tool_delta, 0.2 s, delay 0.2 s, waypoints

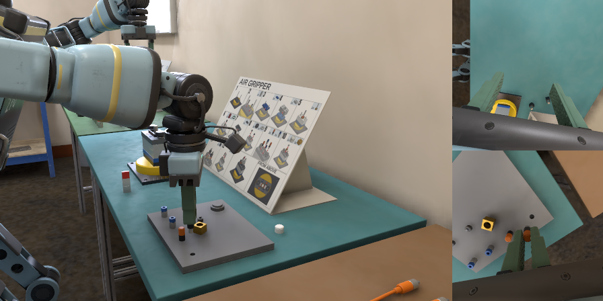R -65 294 619, 1 100 1, 0 1 -100, 11. L -304 76 1415, 1 100 0, 90 0 43, 68. Base. Camera 381, 0 28 96, 100 1 0

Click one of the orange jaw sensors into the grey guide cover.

R487460477500500499490 L500500500500500500500 B500500500
